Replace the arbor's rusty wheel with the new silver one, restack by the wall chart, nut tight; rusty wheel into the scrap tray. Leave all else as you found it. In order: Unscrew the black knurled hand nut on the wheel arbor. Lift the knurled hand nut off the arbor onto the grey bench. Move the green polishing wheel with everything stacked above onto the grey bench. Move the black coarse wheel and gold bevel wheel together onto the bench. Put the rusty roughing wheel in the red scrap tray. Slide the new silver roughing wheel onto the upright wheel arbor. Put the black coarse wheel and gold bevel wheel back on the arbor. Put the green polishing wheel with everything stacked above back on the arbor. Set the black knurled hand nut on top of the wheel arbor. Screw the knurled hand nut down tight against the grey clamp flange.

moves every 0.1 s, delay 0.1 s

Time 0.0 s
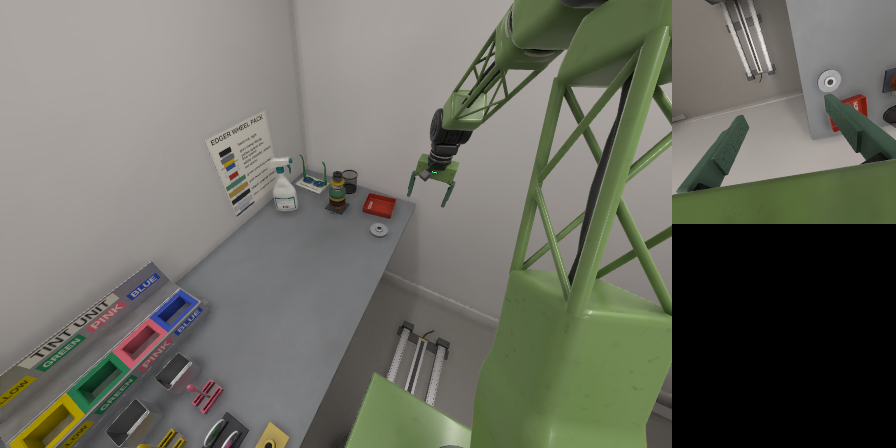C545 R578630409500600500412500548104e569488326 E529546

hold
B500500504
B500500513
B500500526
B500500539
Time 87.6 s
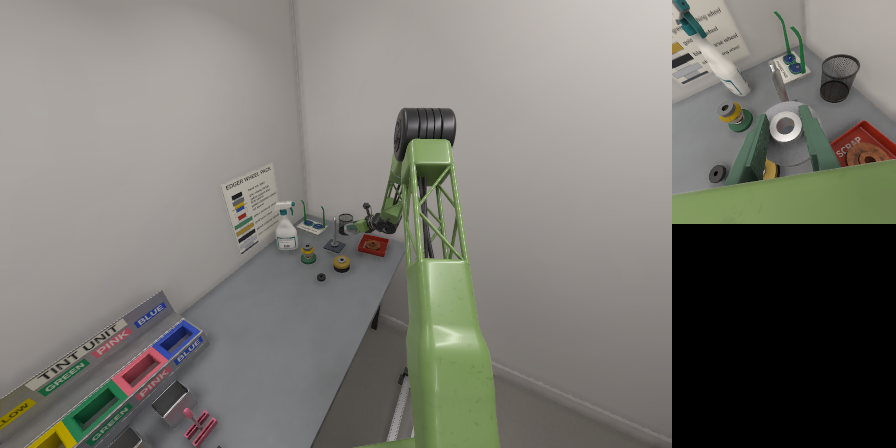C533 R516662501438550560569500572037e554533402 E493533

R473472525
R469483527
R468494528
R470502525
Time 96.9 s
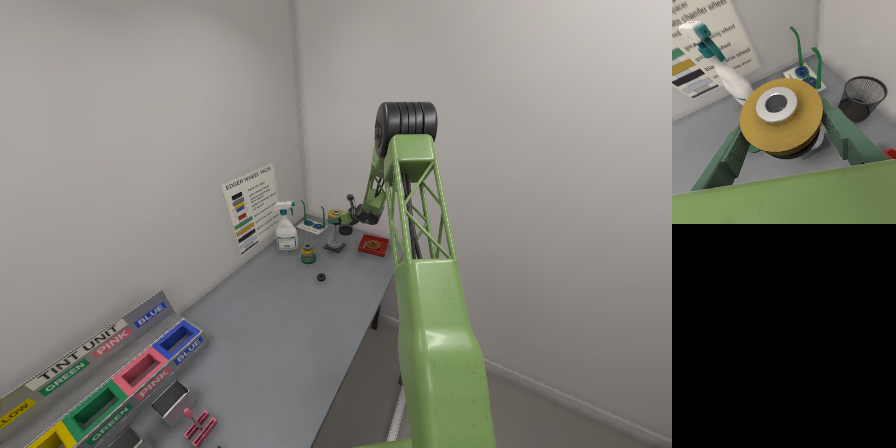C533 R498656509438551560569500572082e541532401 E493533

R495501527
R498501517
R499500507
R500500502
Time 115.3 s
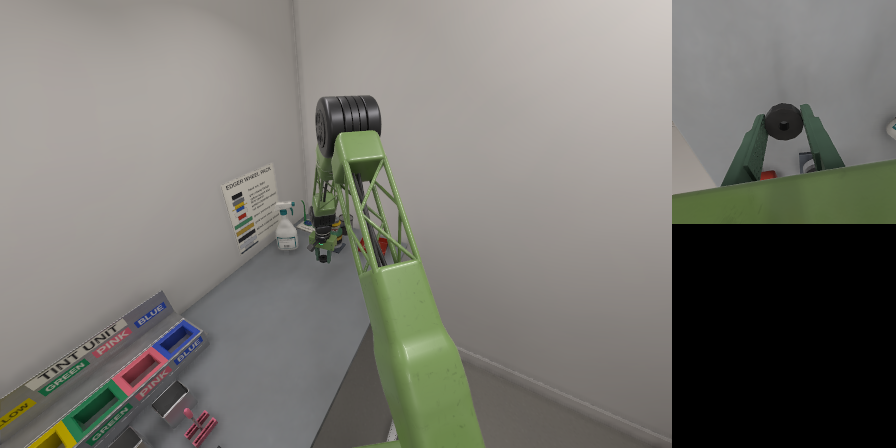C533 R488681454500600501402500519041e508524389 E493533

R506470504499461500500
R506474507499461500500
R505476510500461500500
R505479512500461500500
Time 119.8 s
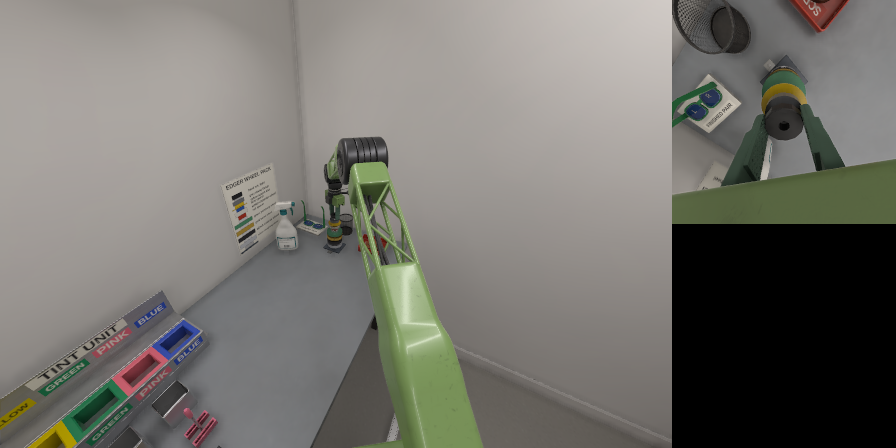C533 R499665515500600500542500409041e519553413 E493533

R500504499500541500500
R500504499500541500500
R500504499500542500500
R500504499500542500500
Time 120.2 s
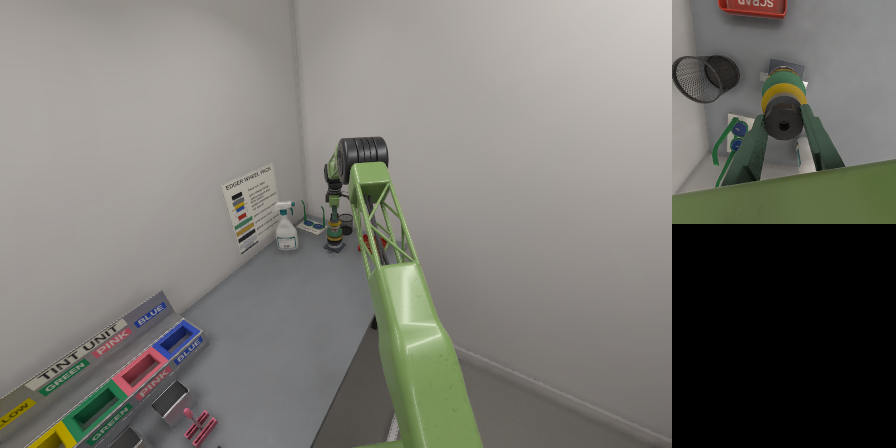C533 R499665515500600500490500401041e519552413 E493533

R500504499500541500500
R500504499500541500500
R499504499500541500500
R499504499500541500500
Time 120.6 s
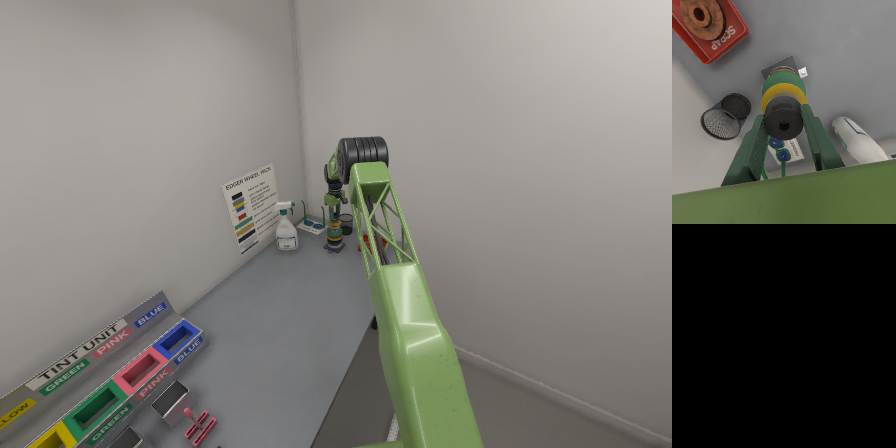C533 R499665515500600500428500431041e519552413 E493533

R499504499500541500500
R500504499500541500500
R499504499500541500500
R499504499500541500500
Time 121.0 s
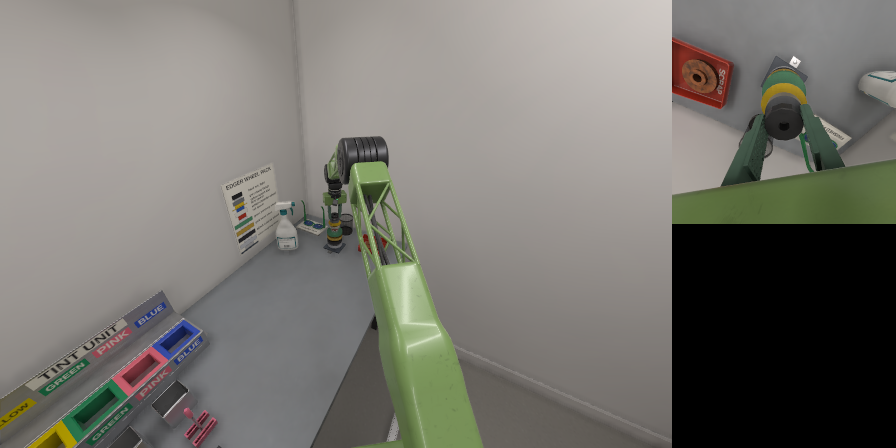C533 R499665515500600500401500486041e519552412 E493533

R499504499500541500500
R499504499500542500500
R499504499500542500500
R499504499500541500500
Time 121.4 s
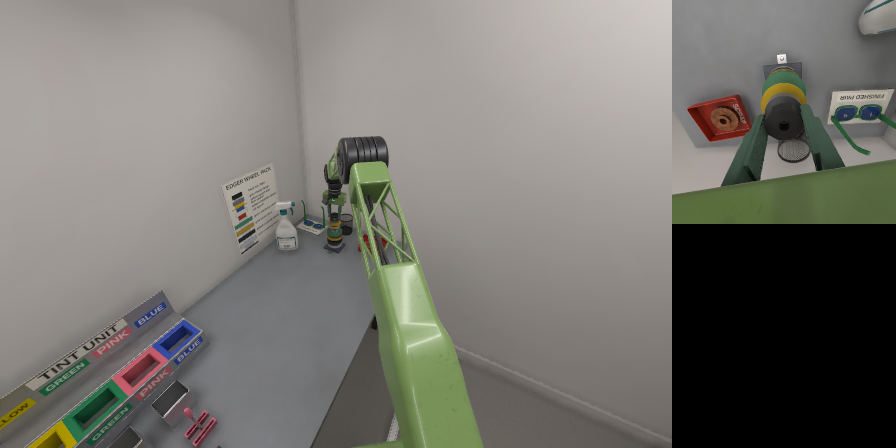C533 R499665515500600500411500547041e519552412 E493533

R499504499500541500500
R499504500500541500500
R499504500500541500500
R499504500500541500500
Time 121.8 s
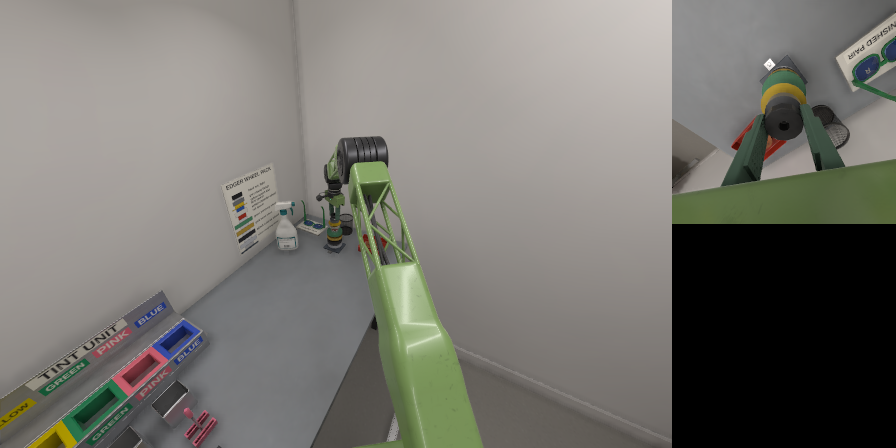C533 R499665515500600500455500589041e519552413 E493533

R499504500500541500500
R499504500500541500500
R499504500500541500500
R500504500500541500500
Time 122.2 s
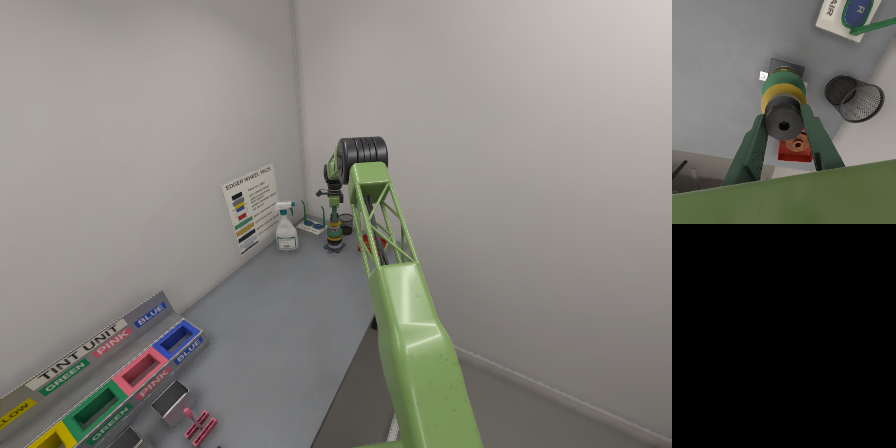C533 R499665515500600500515500599041e519552413 E493533

R500504500500541500500
R500504500500542500500
R500504500500542500500
R500504500500540500500
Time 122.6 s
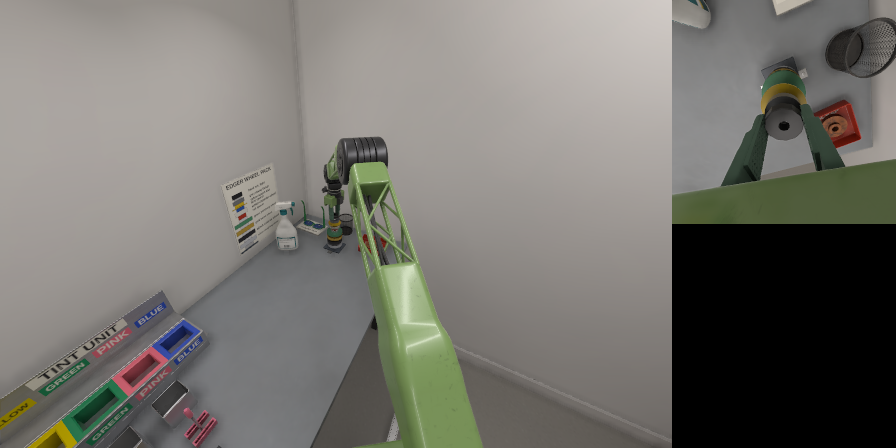C533 R499665515500600500570500571041e519553413 E493533

R500504500500537500500
R500504500500523500500
R500504500500508500500
R500504500500502500500
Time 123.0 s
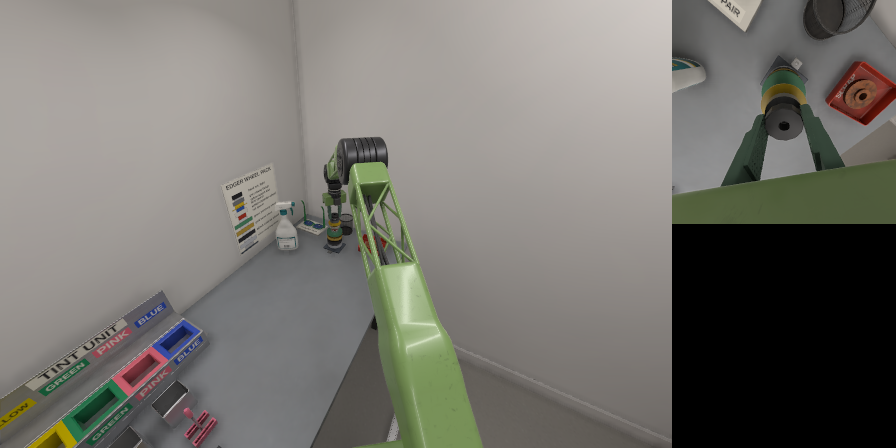C533 R499665515500600500593500536041e519553413 E493533

hold
R500504500500498500510
R500504500500489500500
R500503500500478500500
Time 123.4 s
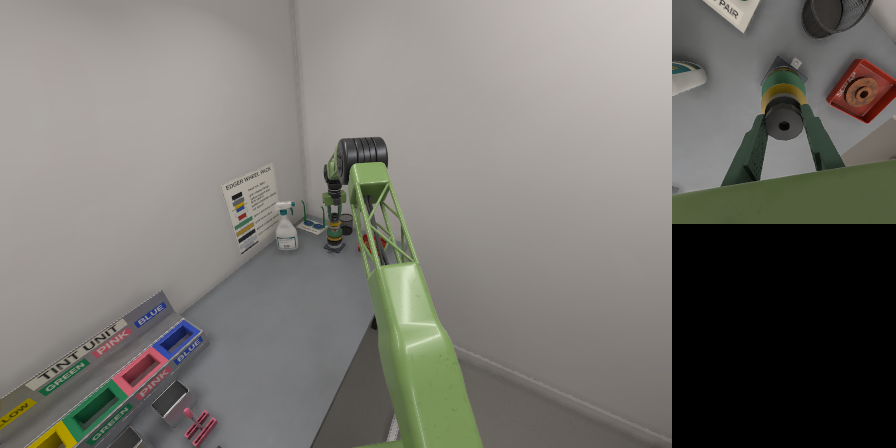C533 R499665515500600500593500536044e519553413 E493533

R500500499500469500500
R500500499500463500500
R500501500500460500500
R500500500500459500500
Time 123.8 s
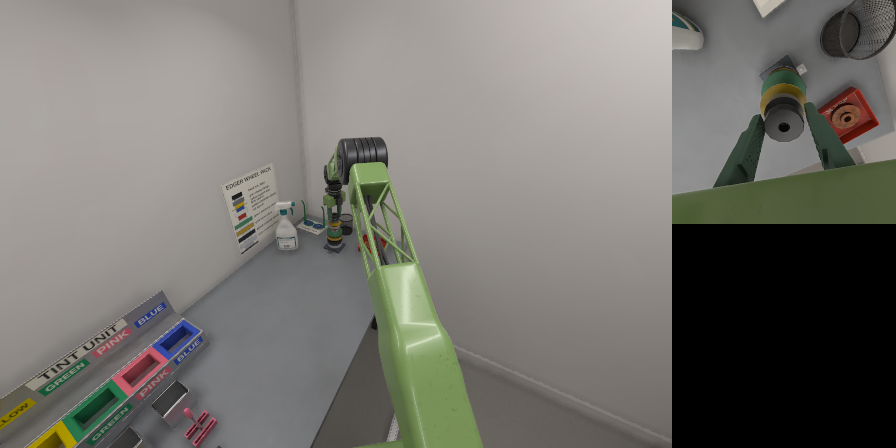C533 R499666515500600500563500578052e519553413 E493533

R500500500500460500500
R500500500500460500500
R500500500500460500500
R500500500500460500500
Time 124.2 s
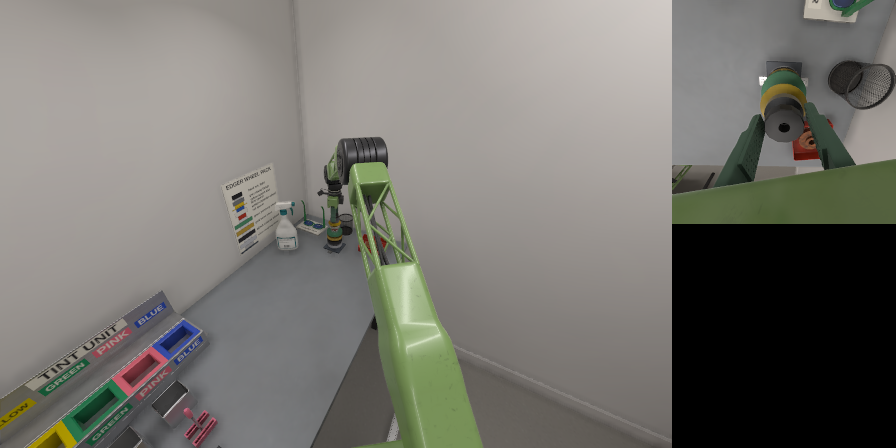C533 R499666515500600500506500600052e519553412 E493533

R500500500500459500500
R500500500500459500500
R500500500500460500500
R500500500500460500500
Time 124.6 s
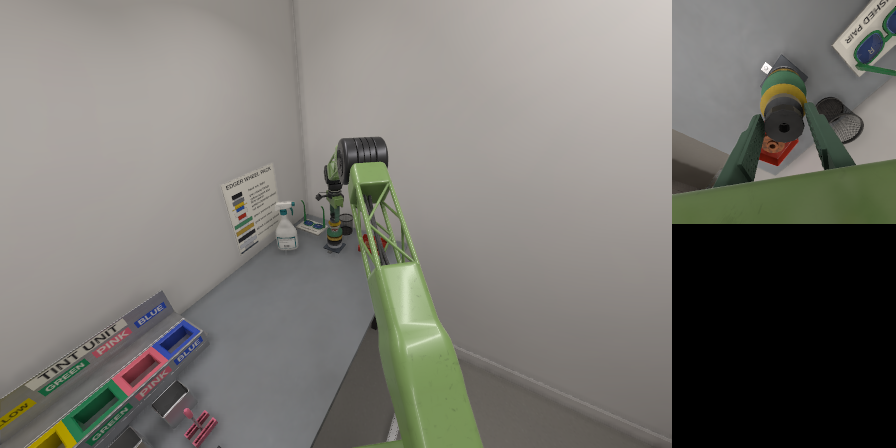C533 R499666515500600501446500584052e519553413 E493533

R500500500500460500500
R500500500500460500500
R500500500500460500500
R499500500500459499500
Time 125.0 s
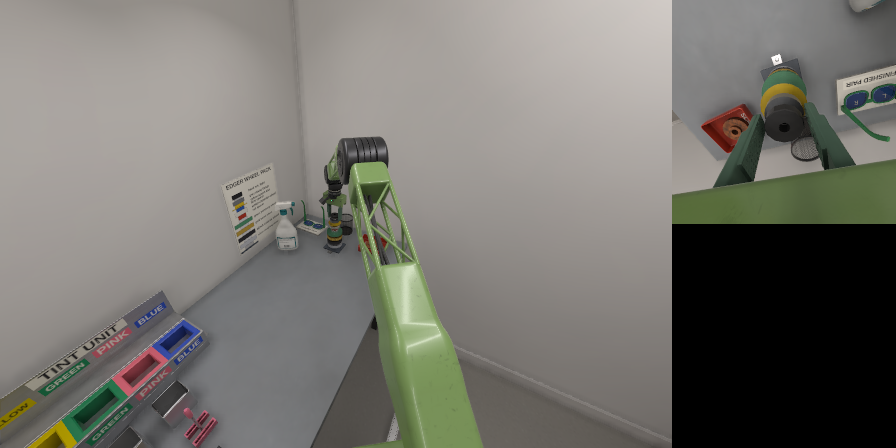C533 R499666515500600500408499538052e519553413 E493533

R500500500500459499500
R500500500500460500500
R500500500500460500500
R500500500500460500500
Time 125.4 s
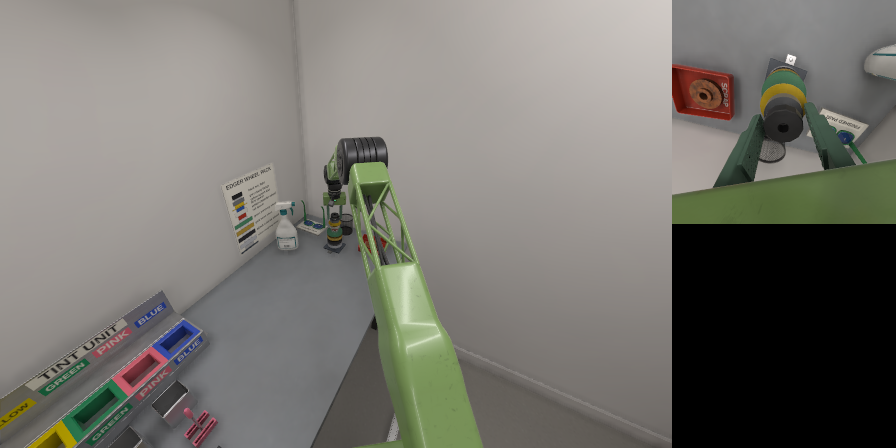C533 R499666515500600501403500477052e519553412 E493533

R500500500500460500500
R500500500500460500500
R500500500500459500500
R500500500500459500500
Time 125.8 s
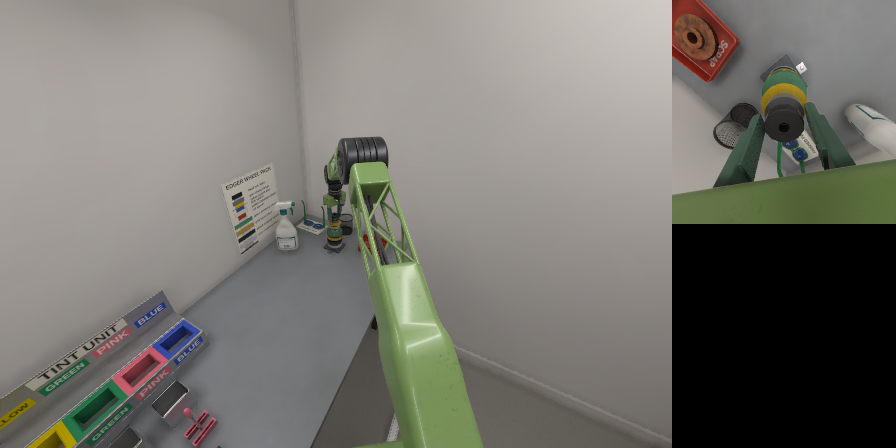C533 R499666515500600501434500425052e519553413 E493533

R500500500500460499500
R500500499500460499500
R499500500500460500500
R500500500500460500500
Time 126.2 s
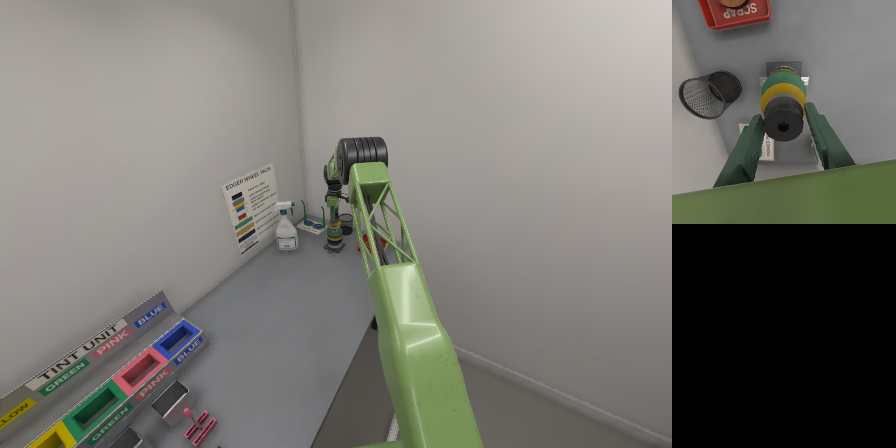C533 R499666515500600500490500400052e519553412 E493533

R500500500500459500500
R500500500500459500500
R501500500500460500500
R500500500500460500500
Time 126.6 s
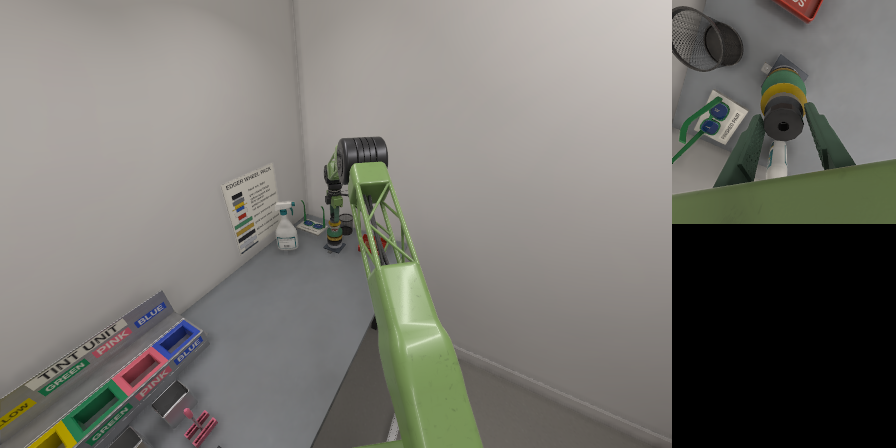C533 R499666515500600500550500413052e519553412 E493533

R500500500500460500500
R500500500500460500500
R500500500500460500500
R500500500500460500500
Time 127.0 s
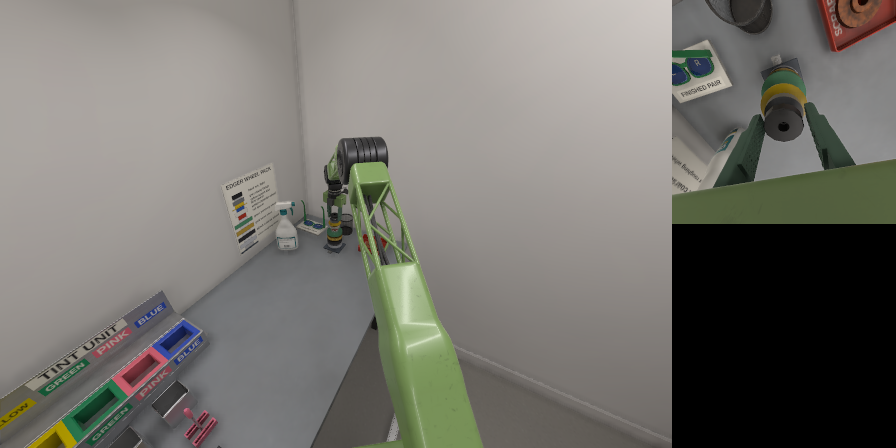C533 R499666515500600500591500458052e519553413 E493533

R500500500500467500500
R500500500500478500460
R500500500500492500460
R500500500500505500460
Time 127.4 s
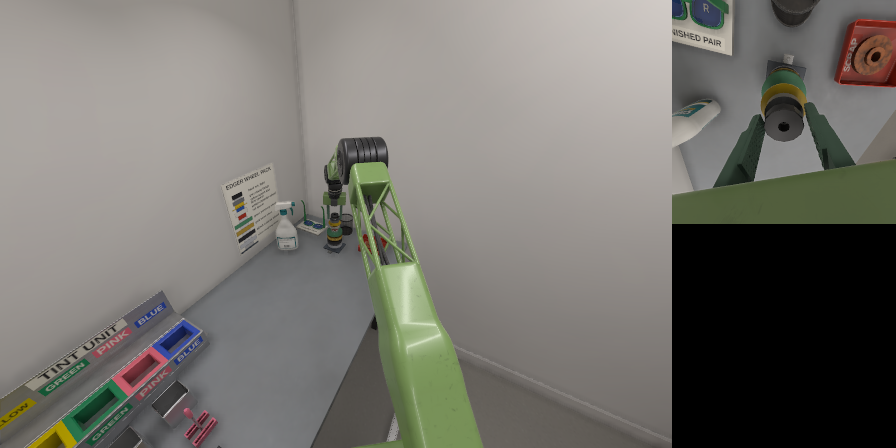C533 R499666515500600500600500499052e519553413 E493533

R500500500500518500500
R500500500500531500500
R500500500500538500460
R500500500500540500490
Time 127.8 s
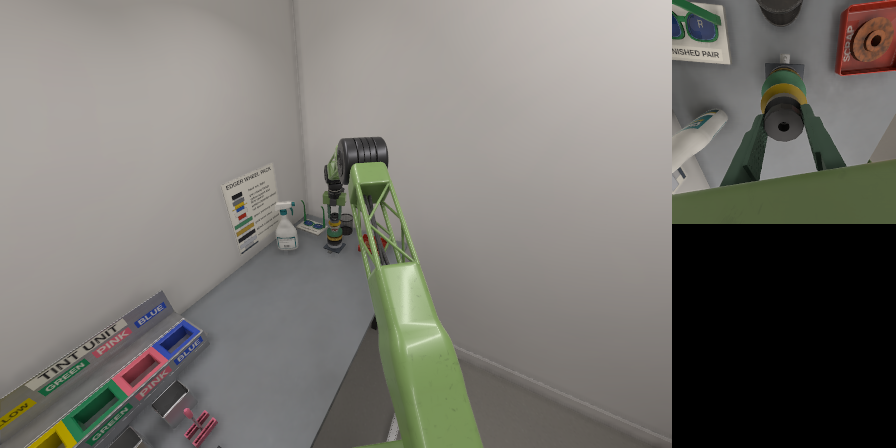C533 R499666515500600500594500465042e519553413 E493533

R500500500500540500490
R500500499500539500490
R500500499500539500500
R500500499500540500500
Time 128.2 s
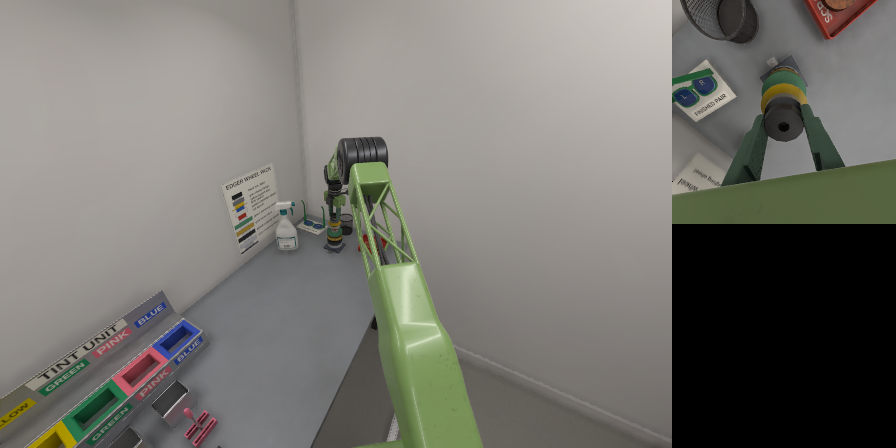C533 R499666515500600500558500418042e519552412 E493533

R500500499500540500500
R500500499500540500500
R500500499500540500500
R500500499500539500500
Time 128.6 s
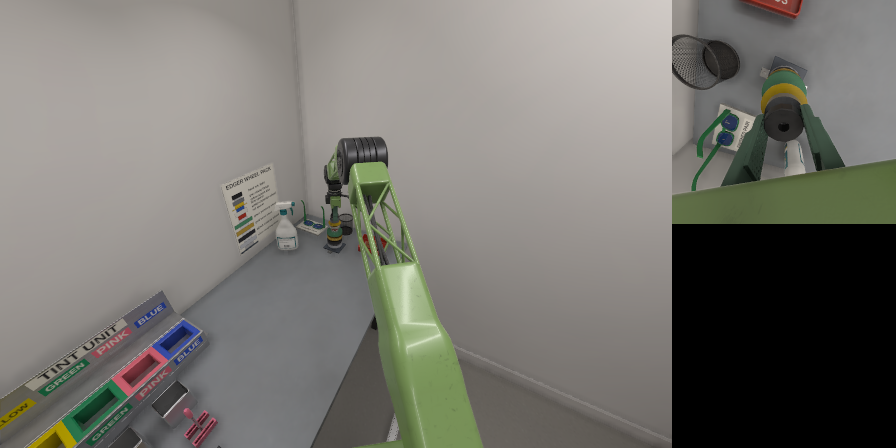C533 R499666515500600500500500400042e519553412 E493533

R500500499500539500500
R500500499500540500500
R500500499500540500500
R500500499500540500500
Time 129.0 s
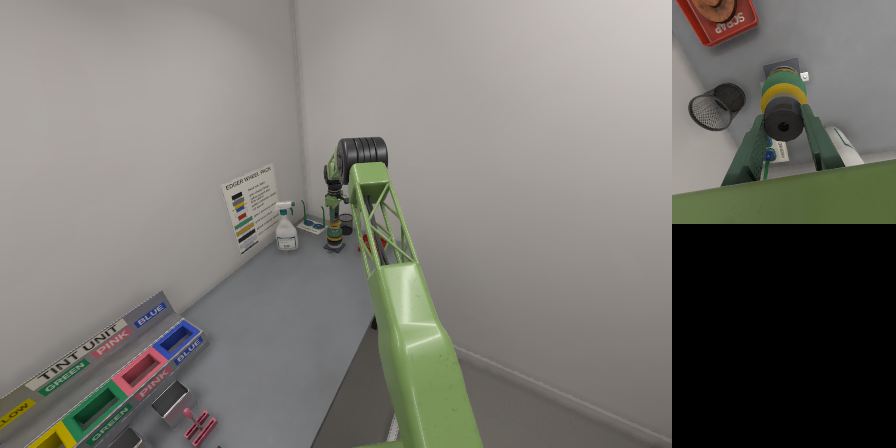C533 R499666515500600500443500418042e519553412 E493533

R500500499500540500500
R500500499500539500500
R500500499500539500500
R500500499500540500500
